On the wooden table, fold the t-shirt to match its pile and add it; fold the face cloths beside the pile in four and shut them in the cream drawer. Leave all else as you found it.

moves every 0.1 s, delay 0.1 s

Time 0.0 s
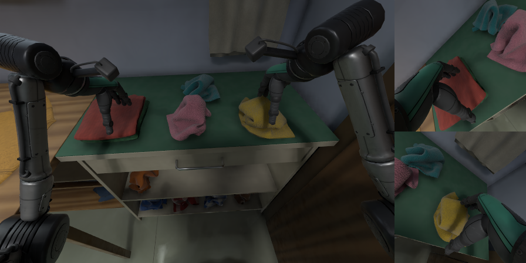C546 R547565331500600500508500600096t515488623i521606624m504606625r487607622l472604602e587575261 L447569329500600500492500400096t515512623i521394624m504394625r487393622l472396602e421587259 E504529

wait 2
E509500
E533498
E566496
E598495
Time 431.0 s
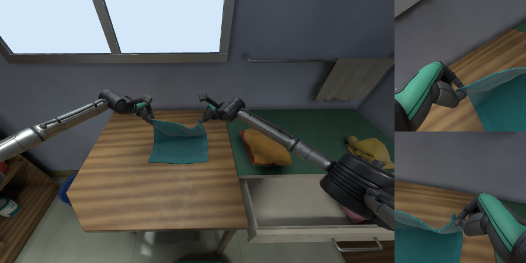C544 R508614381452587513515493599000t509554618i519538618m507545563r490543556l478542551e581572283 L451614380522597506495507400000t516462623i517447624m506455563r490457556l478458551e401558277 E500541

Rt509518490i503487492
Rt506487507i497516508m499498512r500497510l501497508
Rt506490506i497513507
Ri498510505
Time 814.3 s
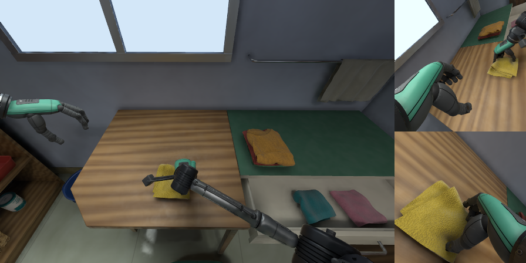C544 R487643325499600502490498599063t516493623i515600626m506544574r490540566l478539560e565600258 L408583330526597501427520435060t515491625i521416625m504416625r487416621l472413609e374536233 E500541

R500488501t502504502i500500499
R500483501503498500500
R501479500503495501500t499502501
R503480499504491502500t497504501i500502500
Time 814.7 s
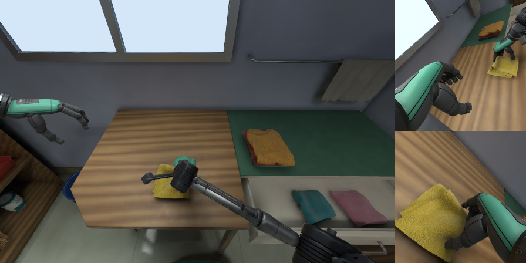C545 R487638325499600503488497599058t518496625i515596627m506544574r490540566l478539560e566599258 L408583329526597501427520435060t515491625i521416625m504416625r487416621l472413609e374536233 E500541

R506482499506488502500t498514501i500493501m500500498r500501498l500501498
R508484498506486502500t499527500i501478502m500500497r500500497l501500497
R509486498506486502500t499498499i500502499m500500501r500500501l501500500
R510488499506486502500i500507497m500500502r500500502
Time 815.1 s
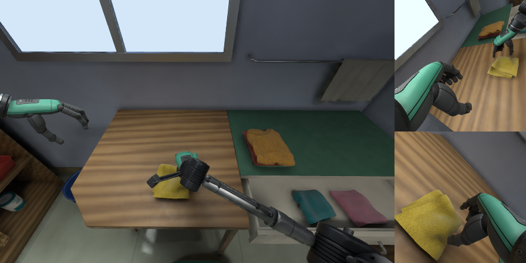C544 R489631325496600509475490596048t516505626i515592627m506544573r490540565l478539559e574598258 L408583329526597501427520435060t515491625i521416625m504416625r487416621l472413609e374536233 E500541

R510489498506486503500t499486498i499512497m500500502l500500502
R510492498506486503500i500502499
R510495498506486503500t500508500i500493501m500500499r500500499l500500499
R509497499505486503500t501520500i501480501m500500497r500500497l500500497
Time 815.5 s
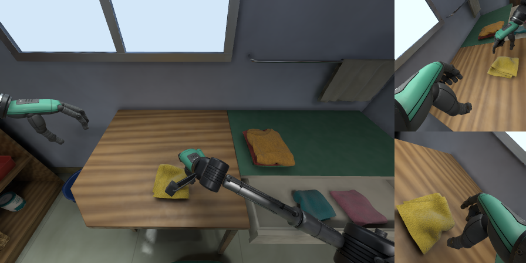C544 R493626324490598518454479586052t515501624i515594625m506544574r490540566l479539560e586594257 L408583329526597501427520435060t515491625i521416625m504416625r487416621l472413609e374536233 E500541

R508499500504486504500t500501500i500497499m499500500r499500500l501500500e526484501
R508501500503485505500t500501500i500501499m500500501r500500501l500500501
R508501499503485506500t499491500i499508499
R507500499503486506500
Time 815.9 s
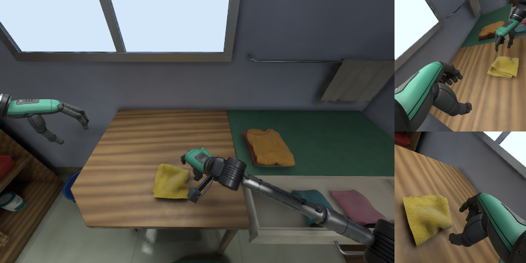C544 R496625324480596521437471572040t515509625i515586626m506544574r490540565l479539559e597588257 L408583329526597501427520435060t515491625i521416625m504416625r487416621l472413609e374536233 E500541

R507501499503486506500t500498500i499500500
R507501500503486506500i500499500
R507500500502486506500i500498500
R506500500502487506500t500502500i501497500
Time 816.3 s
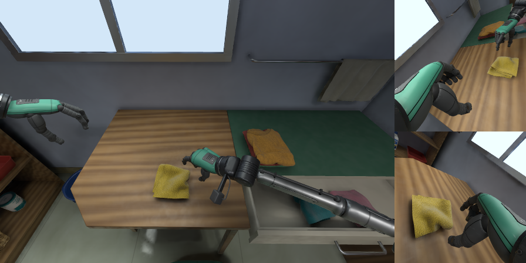C544 R499625324468592520426462556044t515506625i515587625m506544574r490540566l479539559e605579259 L408583330526597501427520435060t515491625i521416625m504416625r487416621l472413609e374536233 E500541

R504501499502487506500t500512500i501487500m500500498r500500498l500500498
R500501500502489505500t500502500i500499500m499500500r500500501l501500500e501449538
R502500502502493503500t500507500i500493500m500500499r500500499e493443541
R506501502501495502500t500496500i500506500m500500501r500500501l500500501
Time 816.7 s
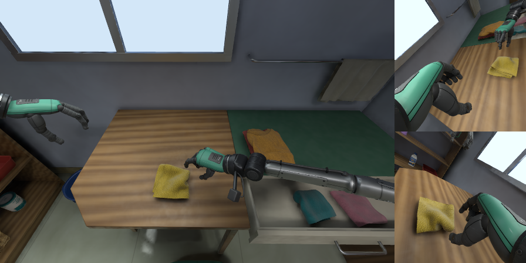C544 R499625323456588517421454540033t515513625i515579626m506544573r490540565l479539558e608562270 L408583329526597501427520435060t515491625i521416625m504416625r487416621l472413609e374536233 E500541

R508501501501494502500i500504500
R507502500501493502500t500497500i500504500
R505502500502489503500
R505502500502486504500t500501500i500498500e483484515
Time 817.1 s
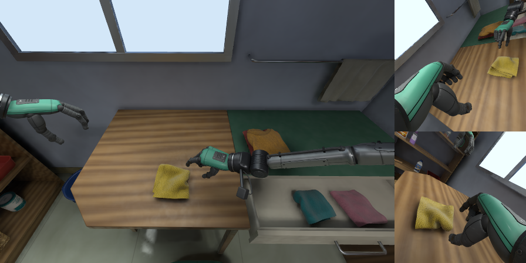C544 R502625324452586515420449532039t515510625i515584626m506544574r490540566l478539559e603544281 L408583329526597501427520435060t515491625i521416625m504416625r487416621l472413609e374536233 E500541

R505502500502486505500t500506499i500493499m500500499r500500499e487494510
R504502500502486505500t500501500i500498500m500500501r499500500e488501508
R503502500502489504500t500506499i500494499m500500499e491504506
R502501500502492503500t500498500i500502500m500500501r500500501
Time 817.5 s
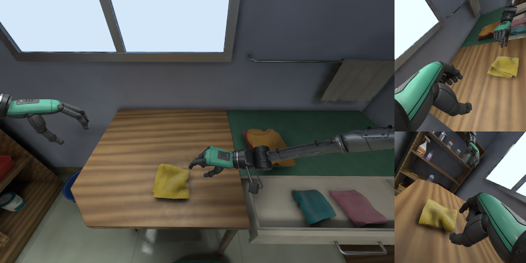C544 R504626324443582508419443513033t515513624i515579625m506544574r490540565l478539559e597541286 L408583329526597501427520435060t515491625i521416625m504416625r487416621l472413609e374536233 E500541

Ri500502500
R500500500t500497500
hold
hold
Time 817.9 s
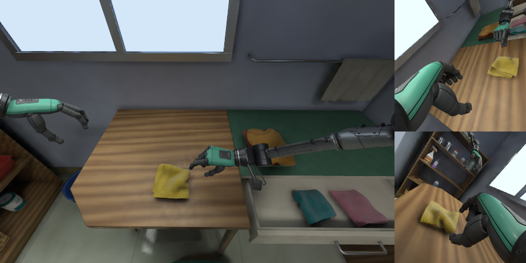C545 R504626324441580505420441506035t515512624i515581625m506544575r490540566l478539559e596541287 L408583329526597501427520435060t515491625i521416625m504416625r487416621l472413609e374535233 E500541

R497503500500499500500e498505500
R494506500500498500500t500501500e497510500
R492509500500498500500e495514501
R490512500500498501500t500502500i500499500e493517501
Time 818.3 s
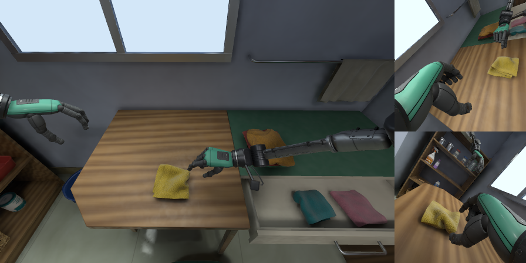C544 R502628324441580504420441505035t515512624i515581625m506544575r490540566l478539559e595544288 L408583330526597501427520435060t515491625i521416625m504416625r487416621l472413609e374536233 E500541

R489512500500498501500t500501500e492518501
R488512500500498500500e491517501
R489512500500498500500i500499500e490514502
R488511500
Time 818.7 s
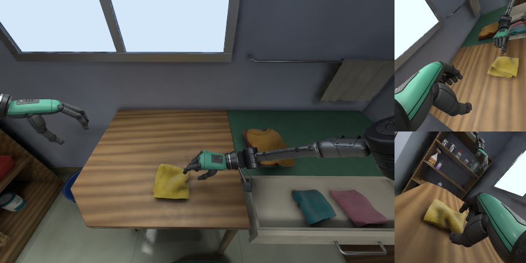C544 R498633324440580502420440502034t515513624i515581625m506544575r490540566l478539559e591551288 L408583329526597501427520435060t515491625i521416625m504416625r487416621l472413609e374536233 E500541

R488510500500499500500t500505500i500495500m500500499r500500499l501500499
R488510500500499500500t500501500i500499500r500500499l501500500
R490508500500499500500r499500500
R493506499r500500501
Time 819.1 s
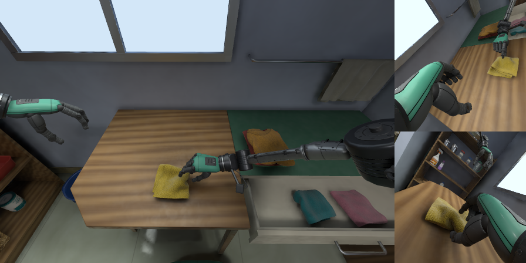C545 R493638324440580500420440501030t515516624i515578625m506544574r490540566l479539559e586555289 L408583329526597501427520435060t515491625i521416625m504416625r487416621l472413609e374536233 E500541

R496502500
Rm500500501
hold
R501500500
hold
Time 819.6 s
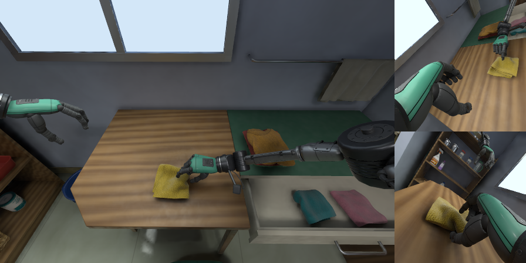C545 R491639324440580500420440501032t515515624i515579625m506544574r490540566l479539559e584557290 L408583329526597501427520435060t515491625i521416625m504416625r487416621l472413609e374536233 E500541

hold
R500497500500500497500
R499495499500500493500
R499494499500500490500
R499495499500500487500
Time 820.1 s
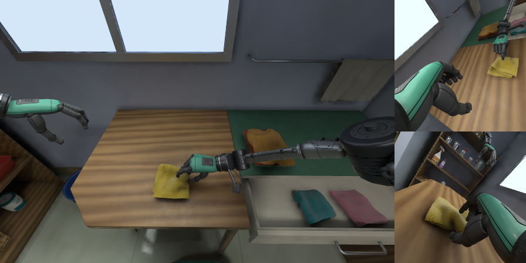C545 R491638324444583500417444501032t515515624i515579625m506544575r490540566l479539559e584554291 L408583329526597501427520435060t515491625i521416625m504416625r487416621l472413609e374536233 E500541

R499495499500500486500
R498496499500501487500
R498497499500501487500
R499498499500500486500
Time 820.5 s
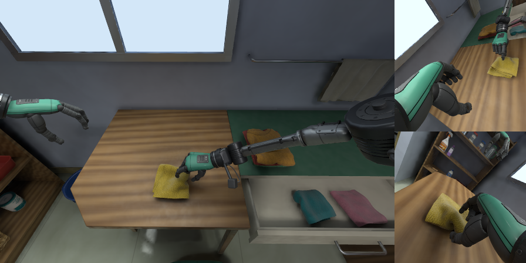C545 R491637323460592500408460501032t515515624i515579625m506544575r490540566l479539559e582544294 L408583329526597501427520435060t515491625i521416625m504416625r487416621l472413609e374536233 E500541

R499500499500500486500
R498502499500501486500
R498506499500501486500
R499509499500501487500
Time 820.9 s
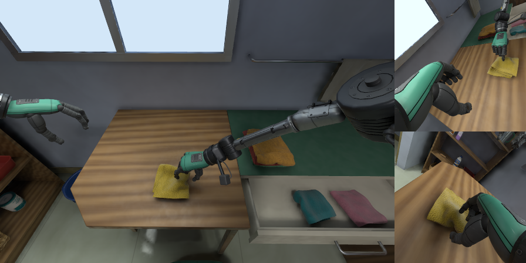C545 R491637323480598500402480502032t515515624i515579625m506544575r490540566l479539559e573533297 L408583329526597501427520435060t515491625i521416625m504416625r487416621l472413609e374536233 E500541

R499509500500501490500e478491502
R499507500500501492500e485497501
R500504500
hold
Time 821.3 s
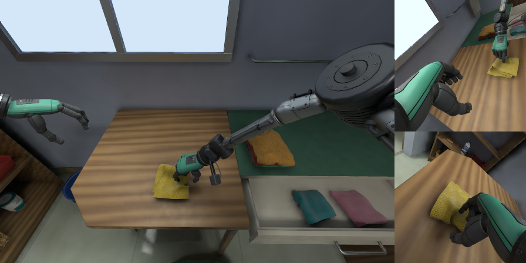C544 R491641323495600500400495504032t515515624i515579625m506544575r490540566l479539559e563529298 L408583330526597501427520435060t515491625i521416625m504416625r487416621l472413609e374536233 E500541

R500501500
Ri499501500
hold
R500501500
hold
R500502500
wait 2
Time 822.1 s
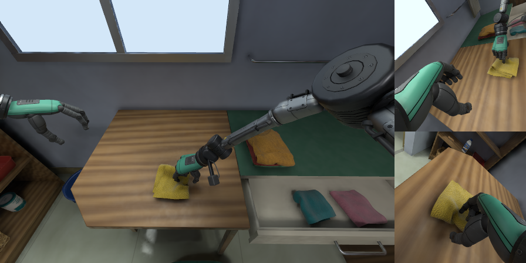C544 R491642323496600501400496504032t515515624i515579625m506544575r490540566l479539559e562530299 L408584330526597501427520435060t515491625i521416625m504416625r487416621l472413609e374536233 E500541

hold
Ri500501501
R501502500
R503502500
R505502499
R508502499
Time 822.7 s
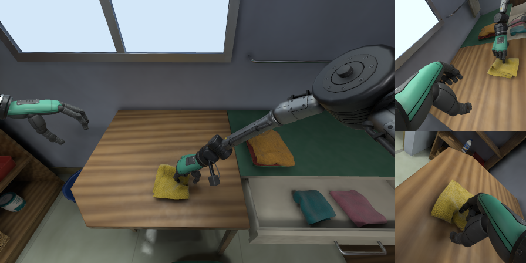C544 R492642323496600501400496504032t515515624i515581626m506544575r490540566l479539559e563530299 L408584330526597501427520435060t515491625i521416625m504416625r487416621l472413609e374536233 E500541

R512502498i501499500
R516502497i501497499
R519502497i501495499
R520502497
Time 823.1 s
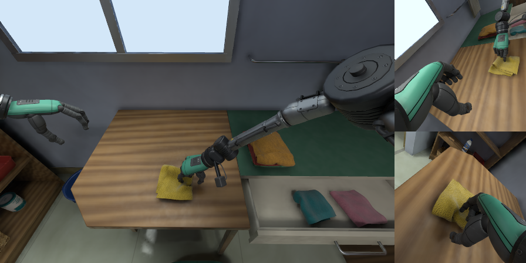C544 R497642322496600501400496504034t515514624i515583625m506544575r490540566l479539559e567530298 L408584330526597501427520435060t515491625i521416625m504416625r487416621l472413609e374536233 E500541

R520502497i501495500
R520502496
R520501496i501495500
R520502497i500495500
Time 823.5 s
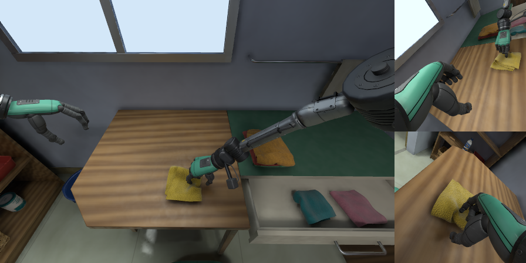C544 R505642321496600501400496504033t515514624i515581625m506544575r490540566l479539559e574529297 L408584330526597501427520435060t515491625i521416625m504416625r487416621l472413609e374536233 E500541

R519502497
R519502496
R520502496
R520502496
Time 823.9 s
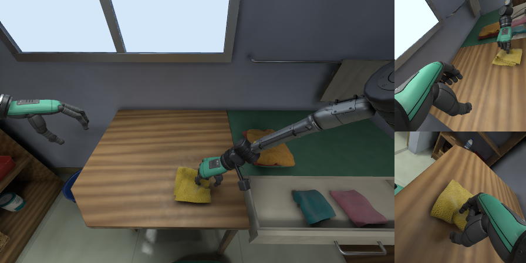C544 R513642320496600501400496504032t515514624i515579625m506544575r490540566l479539559e581529295 L408584330526597501427520435060t515491625i521416625m504416625r487416621l472413609e374536233 E500541

R520502496i500497501
R520502496
R520502496
R520502497i501496500
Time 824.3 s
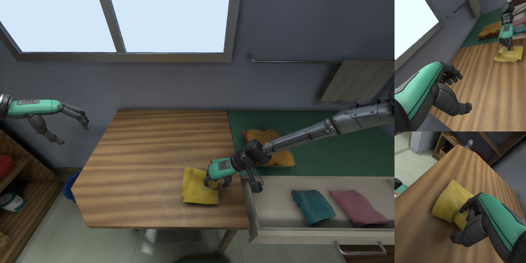C544 R521642318496600501400496504032t515514624i514580626m506544575r490540566l479539559e589529292 L408584330526597501427520435060t515491625i521416625m504416625r487416621l472413609e374536233 E500541

R520503497
R520503496
R520502496
R520502496
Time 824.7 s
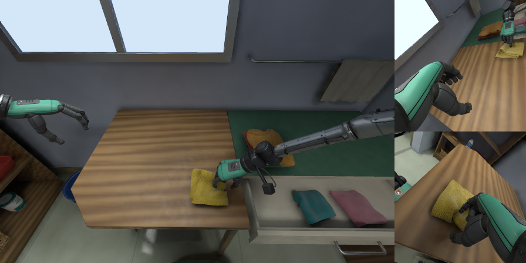C544 R529642317496600501400496504032t515514624i515580626m506544575r490540566l479539559e595530288 L408584330526597501427520435060t515491625i521416625m504416625r487416621l472413609e374536233 E500541

R519503496i501496499
R519503496
R520502496
R520502496
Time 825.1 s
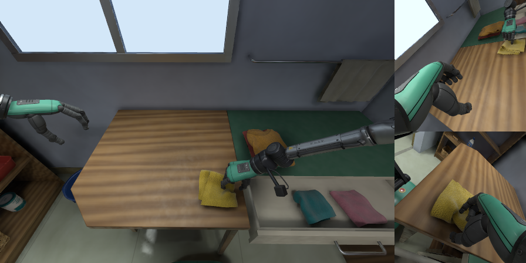C544 R536642316496600501400496504032t515514624i515579625m506544575r490540566l479539559e602531284 L408584330526597501427520435060t515491625i521416625m504416625r487416621l472413609e374536233 E500541

R520502497
R520502496
R520502496
R518502497i500498501
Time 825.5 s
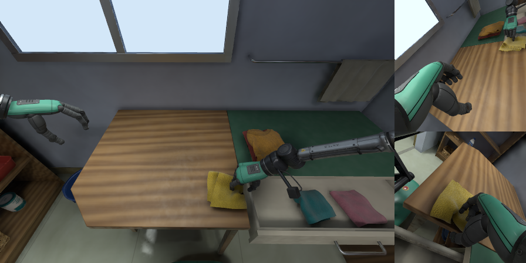C544 R545642315496600501400496504031t515514624i516578625m506544575r490540566l479539559e607531279 L408584330526597501427520435060t515491625i521416625m504416625r487416621l472413609e374536233 E500541

R516502497
R513502498
R511503498
R508503499i500496500
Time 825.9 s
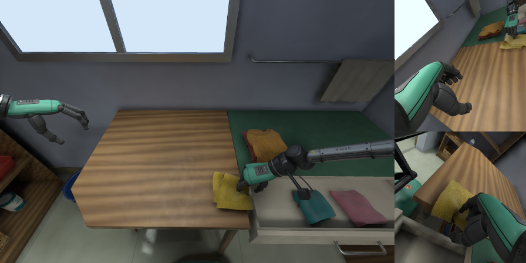C544 R550642314496600501400496504032t515514624i515581626m506544575r490540566l479539559e611532275 L408584330526597501427520435060t515491625i521416625m504416625r487416621l472413609e374536233 E500541

R506502499
R504502499
hold
Ri501496499
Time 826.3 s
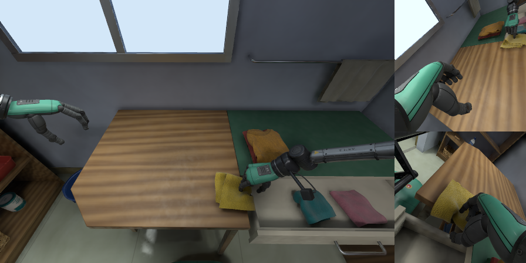C544 R552642314496600501400496504032t515514624i515580626m506544575r490540566l479539559e612532274 L408584330526597501427520435060t515491625i521416625m504416625r487416621l472413609e374536233 E500541

Ri501495499
hold
Ri500497500
R500499500500500500500
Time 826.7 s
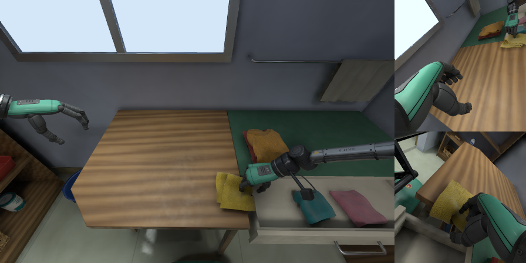C544 R552643313496600501400496504031t515514624i515578625m506544575r490540566l479539559e612532274 L408584330526597501427520435060t515491625i521416625m504416625r487416621l472413609e374536233 E500541

R501495500500500501500i500498501
R502492499499499502500i500499501
R502490499499499505500e509504489
R502489500500500508500i500501500e514510482
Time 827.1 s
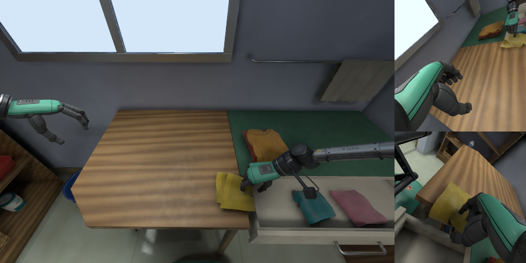C544 R552640313494600500400494503031t515514624i515577626m506544575r490540566l479539559e613531273 L408584330526597501427520435060t515491625i521416625m504416625r487416621l472413609e374536233 E500541

R503490500500501510500i500502500e514516481
R504493499500502513500e513519480
R504496499501502514500i500502500e512522479
R504497499501502514500e509521481
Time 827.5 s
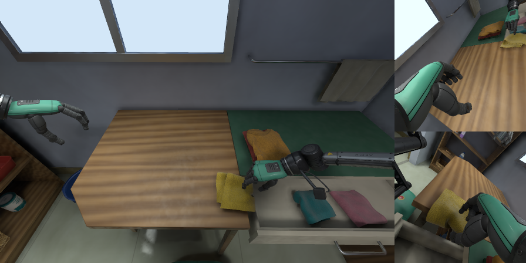C544 R553636313477597500403477505031t515514624i515579626m506544575r490540566l479539559e619537265 L408584330526597501427520435060t515491625i521416625m504416625r487416621l472413609e374536233 E500541

R504499499501501511500e505516488
R503499500501501508500e502510493
hold
R500499500
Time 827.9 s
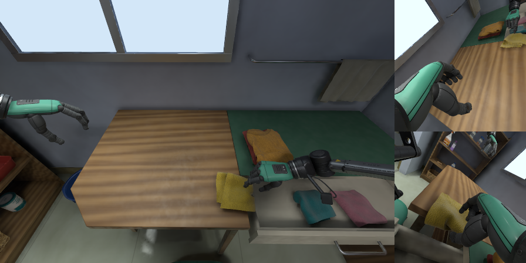C544 R554636313464593502407464506032t515514624i515580626m506544575r490540566l479539559e622544259 L408583330526597501427520435060t515491625i521416625m504416625r487416621l472413609e374536233 E500541

hold
hold
hold
R499500500500500501500
B500499500
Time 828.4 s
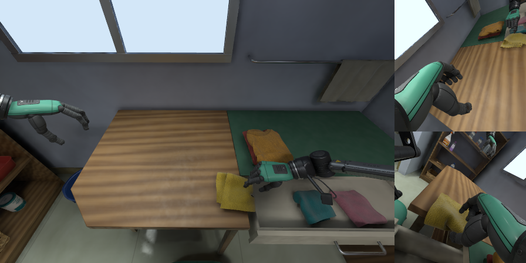C544 R554636313464593502407463506032t515514624i515580626m506544575r490540566l479539559e622545259 L408584330526597501427520435060t515491625i521416625m504416625r487416621l472413609e374536233 E500541

R498500500 B500498500
R497500500 B499497500
R497500500 B499497500
R496500500 B499496500
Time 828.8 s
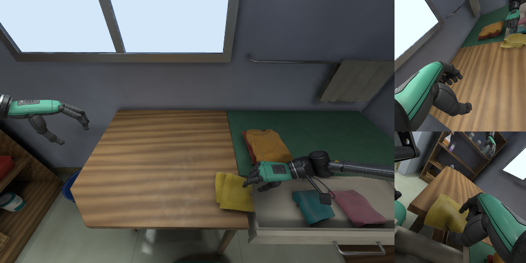C544 R553636313463593502407463506032t515514624i515580626m506544575r490540566l479539559e621545259 L408584330526597501427520435060t515491625i521416625m504416625r487416621l472413609e374536233 E500541

R495499501 B500495500
R494500501 B499494500
R494500501 B499493500
R493500500 B499493500
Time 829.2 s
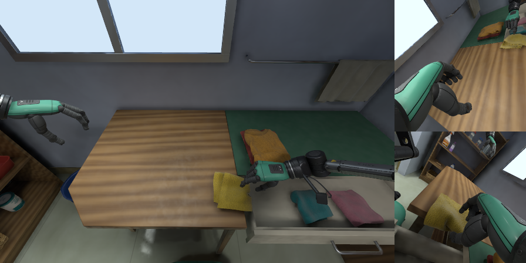C544 R551636313463593502407463506032t515514624i515580626m506544575r490540566l479539559e621545260 L408584330526597501427520435060t515491625i521416625m504416625r487416621l472413609e374536233 E500541

R493499501 B499492500
R491500502 B499492500
R491500502 B499491500
R490500501 B498490500
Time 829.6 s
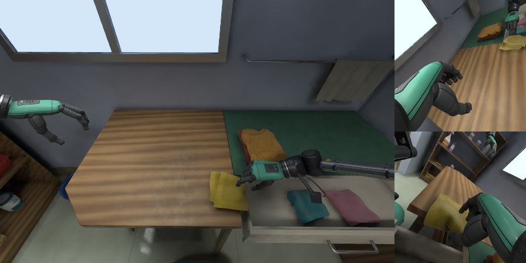C544 R547636314463593502407463506032t515514624i515580626m506544575r490540566l479539559e620546262 L408584330526597501427520435060t515491625i521416625m504416625r487416621l472413609e373536233 E500541

R490500501 B498489500
R490500501 B498489499
R488499501 B498488499
R487499502 B498488500
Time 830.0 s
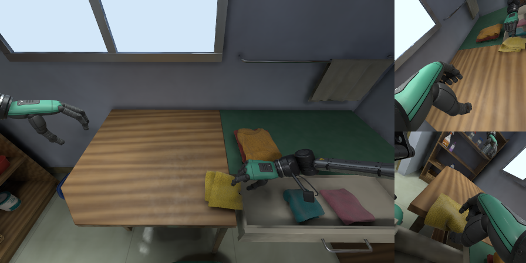C544 R542636315463593502407463506032t515514624i515580626m506544575r490540566l479539559e618546264 L408584330526597501427520435060t515491625i521416625m504416625r487416621l472413609e373536233 E500541

R487500502 B498487500
R487500502 B498487500
R487499502 B498486500
R486499502 B498486500
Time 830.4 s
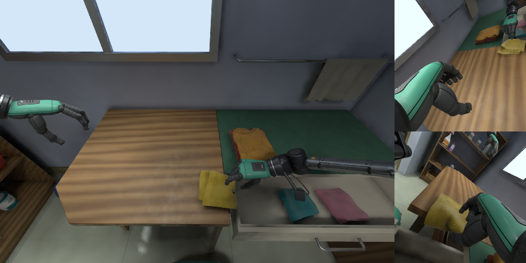C544 R536636316463593502407463506032t515514624i515580626m506544575r490540566l479539559e616547266 L408584330526597501427520435060t515491625i521416625m504416625r487416621l472413609e373536233 E500541

R485500502 B498485500
R485500502 B498485500
R484499503 B498484500
R484499503 B497484500
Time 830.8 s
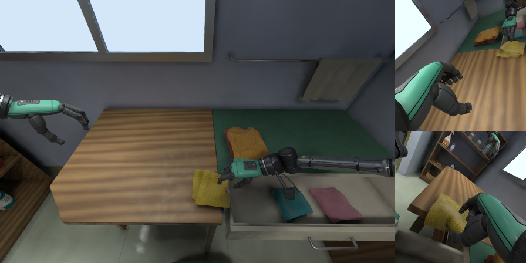C544 R531636316463593502407463506032t515514624i515580626m506544575r490540566l479539559e614548269 L408584330526597501427520435060t515491625i521416625m504416625r487416621l472413609e374536233 E500541

R484500502 B497484500
R484500502 B497484499
R483499502 B498483499
R484500503 B498483500
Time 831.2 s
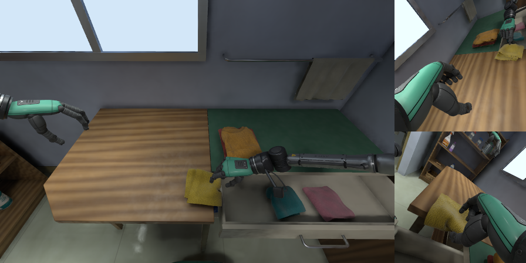C544 R523636318463593502407463506032t515514624i515580626m506544575r490540566l479539559e610549273 L408584330526597501427520435060t515491625i521416625m504416625r487416621l472413609e373536233 E500541

R483500503 B497483500
R483500502 B497483500
R483499501 B498483500
R482499502500499500500 B497483500
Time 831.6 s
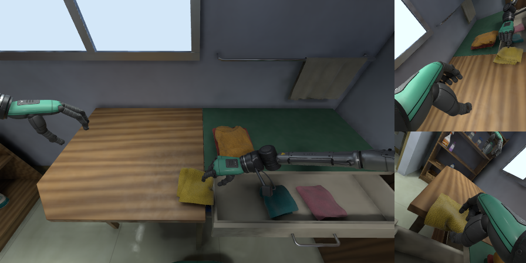C544 R515636319463593502407463506032t515514624i515580626m506544575r490540566l479539559e606550277 L408584330526597501427520435060t515491625i521416625m504416625r487416621l472413609e373536233 E500541

R482500503 B497483500
R483500503 B497482500
R483499503 B498482499
R483499502 B497483499
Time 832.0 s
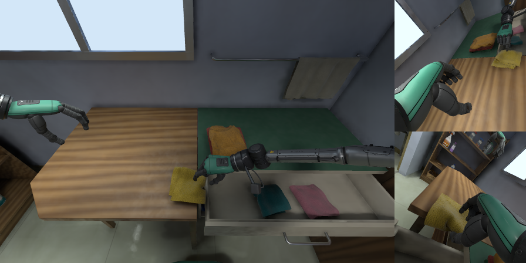C544 R508636320463593502407463506032t515514624i515580626m506544575r490540566l479539559e602551281 L408584330526597501427520435060t515491625i521416625m504416625r487416621l472413609e373536233 E500541

R483500502 B497483500
R482500502 B497483500
R483499502 B498483500
R484500503 B498483500
